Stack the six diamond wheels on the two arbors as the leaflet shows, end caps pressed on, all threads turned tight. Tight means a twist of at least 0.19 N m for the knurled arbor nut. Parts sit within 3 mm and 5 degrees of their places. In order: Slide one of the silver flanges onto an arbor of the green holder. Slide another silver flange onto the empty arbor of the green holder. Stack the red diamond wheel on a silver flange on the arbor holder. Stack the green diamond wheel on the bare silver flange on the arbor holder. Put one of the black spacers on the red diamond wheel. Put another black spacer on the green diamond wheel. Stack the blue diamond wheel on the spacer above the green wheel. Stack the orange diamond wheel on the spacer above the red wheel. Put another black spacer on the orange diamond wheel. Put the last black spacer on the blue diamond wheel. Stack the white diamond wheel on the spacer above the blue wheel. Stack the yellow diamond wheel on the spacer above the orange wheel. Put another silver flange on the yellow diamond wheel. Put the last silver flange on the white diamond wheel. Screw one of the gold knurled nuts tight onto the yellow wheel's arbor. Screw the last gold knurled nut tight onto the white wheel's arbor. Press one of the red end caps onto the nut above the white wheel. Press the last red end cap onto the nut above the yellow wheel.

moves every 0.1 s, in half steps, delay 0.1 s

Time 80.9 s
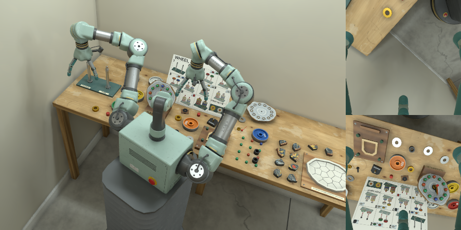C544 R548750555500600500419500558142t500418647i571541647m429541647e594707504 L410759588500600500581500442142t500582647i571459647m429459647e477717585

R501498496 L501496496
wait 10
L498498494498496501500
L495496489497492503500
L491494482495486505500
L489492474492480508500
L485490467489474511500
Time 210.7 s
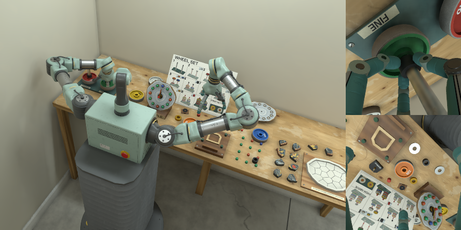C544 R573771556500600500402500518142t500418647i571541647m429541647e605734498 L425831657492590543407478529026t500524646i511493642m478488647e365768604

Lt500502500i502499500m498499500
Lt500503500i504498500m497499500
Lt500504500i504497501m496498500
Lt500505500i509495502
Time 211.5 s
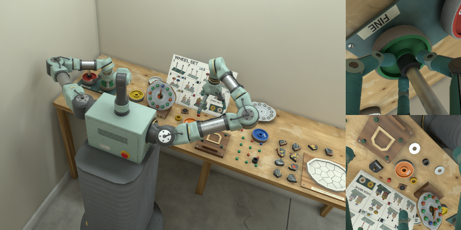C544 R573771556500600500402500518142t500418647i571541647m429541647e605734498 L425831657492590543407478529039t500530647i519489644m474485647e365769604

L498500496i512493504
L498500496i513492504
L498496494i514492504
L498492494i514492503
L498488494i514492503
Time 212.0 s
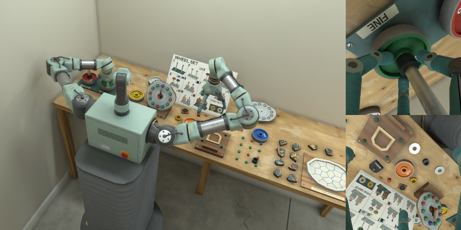C544 R573771556500600500402500518142t500418647i571541647m429541647e605734498 L425830657492590543407478529041t500530647i522487646m474485647e365769604

L500486496i513492503
Li512493502
L500494496
Li508495501
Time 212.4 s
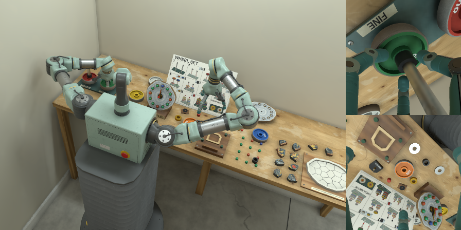C544 R573771556500600500402500518142t500418647i571541647m429541647e605734498 L424829657492590543407478529046t500530647i529484648m474485647e365768604

Li507496501
Li506496501
Li505496501
L500490490i504497501
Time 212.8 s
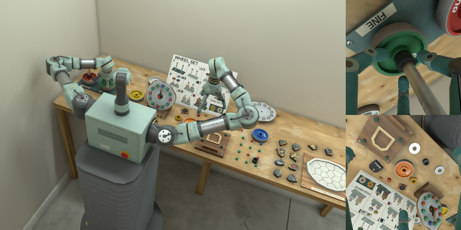C544 R573771556500600500402500518142t500418647i571541647m429541647e605734498 L424828657492590543407478529047t500530647i529483647m474485647e365768604

L502474484
L502454480t500507500i509494500m494496500
L504430474498502500500t500516500i513492498m487492500
L504408474498504500500t500523500i515492498m480488500
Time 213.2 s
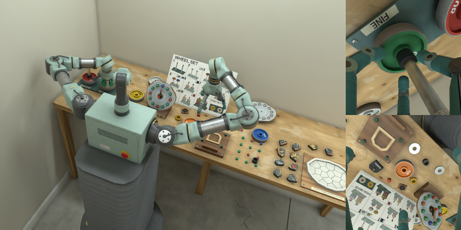C544 R573771556500600500402500518142t500418647i571541647m429541647e605734498 L425824655492590543407478529056t500533647i535479648m471484647e364765603

L506386480494506498500t500526500i517491499m477486500
L510370492492510498500t500521500i514492500m481489500
L520362500486516498500
L538366508482522498500e542424516
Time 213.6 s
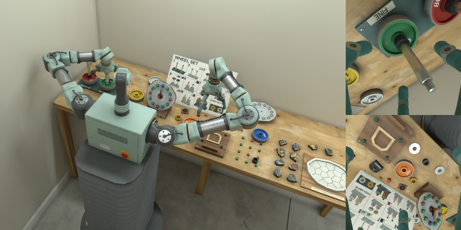C544 R573771556500600500402500518142t500418647i571541647m429541647e605734498 L426806652495591540408480534107t500562647i553469647m447469647e365756603

L562380516478526498500
L586402522474532500500
L606428528472534502500
L620452530470536502500
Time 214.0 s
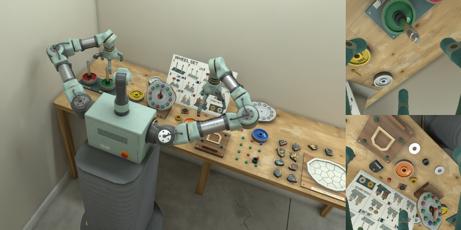C544 R573771556500600500402500518142t500418647i571541647m429541647e605734498 L434790655500595530413485547113t500565647i556467647m444468647e372747606

L630472534470538502500
L630486532470536504500
L622496530474534504500
L604504526478528506500
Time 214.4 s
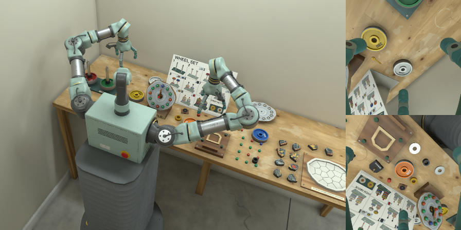C544 R573771556500600500402500518142t500418647i571541647m429541647e605734498 L455784660502599513425493566113t500565647i556467647m444468647e396740614

L578508520484522504500
L552512512488516504500
L526510506
L510508502
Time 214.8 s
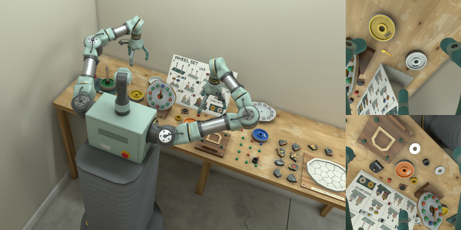C544 R573771556500600500402500518142t500418647i571541647m429541647e605734498 L470785663500600501435500576113t500565647i556467647m444468647e417738616

hold
hold
hold
hold
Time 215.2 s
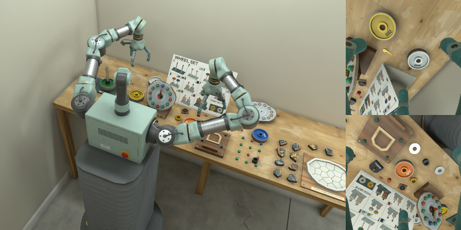C544 R573771556500600500402500518142t500418647i571541647m429541647e605734498 L472786664500600500437500577113t500565647i556467647m444468647e420739616

hold
hold
L494498498
hold
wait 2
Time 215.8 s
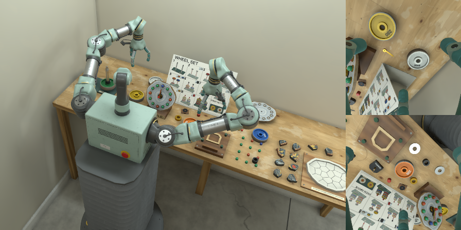C544 R573771556500600500402500518142t500418647i571541647m429541647e605734498 L471786664500600500437500577113t500565647i556467647m444468647e420739616

hold
B500498498
B499492488
B498482473
B497472457
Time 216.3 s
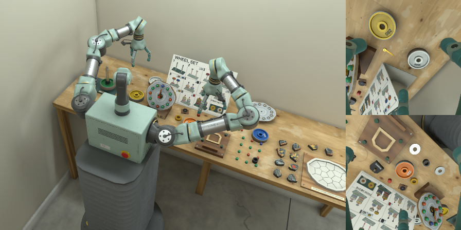C544 R574770555501600500402501519142t500418647i571541647m429541647e606734495 L473787664500600500438500578113t500565647i556467647m444468647e422739616

B496463444
B495457435
B494453430
B494453430
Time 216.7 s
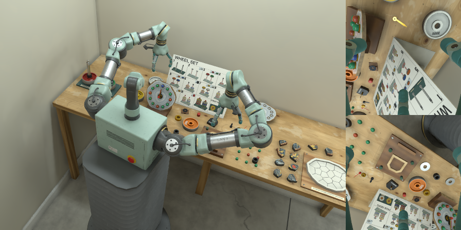C544 R595771530500600500406500534142t500418647i571541647m429541647e616734466 L512786653500600500451500587113t500565647i556467647m444468647e454739615

L489498498 B494455433
B495461440
B496468450
B497477464
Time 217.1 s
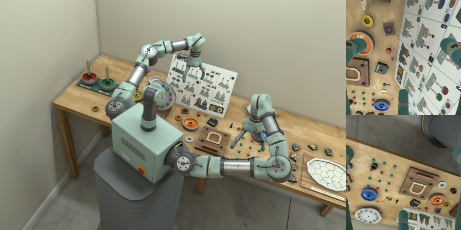C544 R615771494500600500415500552142t500418647i571541647m429541647e623734428 L558786631499600500469500595113t500565647i556467647m444468647e492739606

B499487481
B502495491
B509495485
B517489470
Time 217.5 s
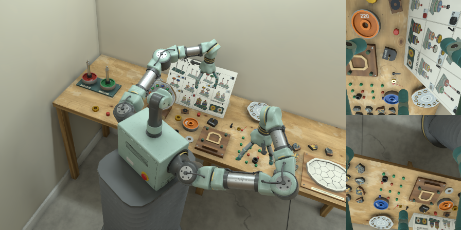C544 R620771480500600500419500558142t500418647i571541647m429541647e624733415 L573786621500600500476500597113t500565647i556467647m444468647e506739601

B526481454
L518498486501502502500 B532475442
B537471434
B539469430
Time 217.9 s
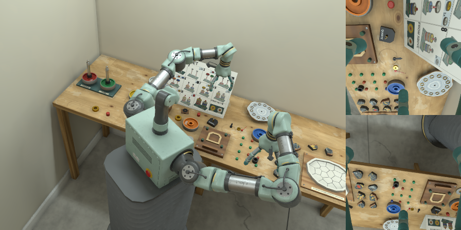C544 R630770469501600499426501568142t500418647i571541647m429541647e627734401 L602787614500600499488501599113t500565647i556467647m444468647e535739600

L490494500 B538470430
B535473435
B530477443
B524482455
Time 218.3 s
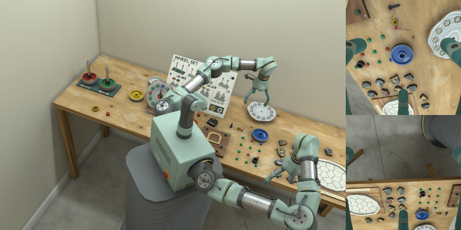C544 R648771442500600500442500581142t500418647i571541647m429541647e629734378 L649787590499600500509500600113t500565647i556467647m444468647e578739593

B516488470
B508495487
hold
hold
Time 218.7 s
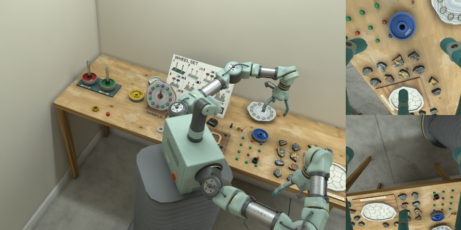C544 R653771429500600500450500587142t500418647i571541647m429541647e628733367 L669786576499600500518500598113t500565647i556467647m444468647e598739586

hold
hold
hold
hold
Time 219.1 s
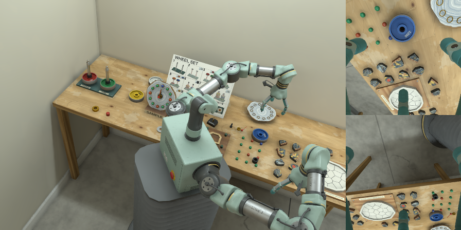C544 R651770431500600500450501586142t500418647i571541647m429541647e629734368 L667786578500600500518500598113t500565647i556467647m444468647e598739586

hold
hold
hold
L494516500500504500500
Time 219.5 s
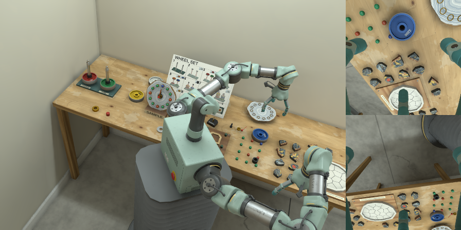C544 R653771430500600500450500587142t500418647i571541647m429541647e629734367 L668787577500600500518500598113t500565647i556467647m444468647e598739586

L496540499500510500500
L494572498500516500500
L491596498500522500500
L490616499500526500500
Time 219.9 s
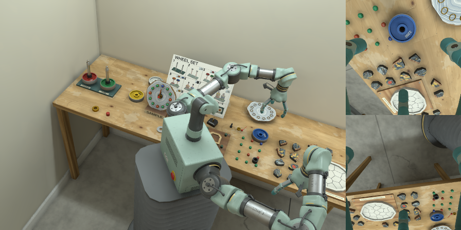C544 R652771430500600500450500586142t500418647i571541647m429541647e629734367 L668792577500600500522500597113t500565647i556467647m444468647e598742587

L489626498498528499500
L490632497498528499500
L490632497498526499500
R497498500 L491624498501524498500
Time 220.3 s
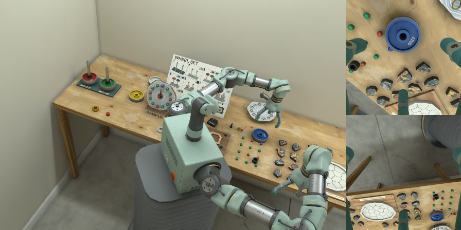C544 R652771430500600500450500586142t500418647i571541647m429541647e629734367 L667812577500600500537500593113t500565647i556467647m444468647e597754592

L491610498501520498500
L493584499500516500500
L494560500
L496536502
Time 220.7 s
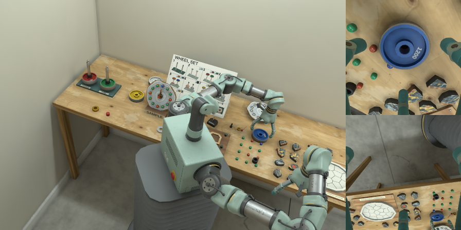C544 R652771430500600500450500586142t500418647i571541647m429541647e629734367 L666831576500600500548500588113t500565647i556467647m444468647e597765594

L497520500
L496508499501502498500
hold
L497498500
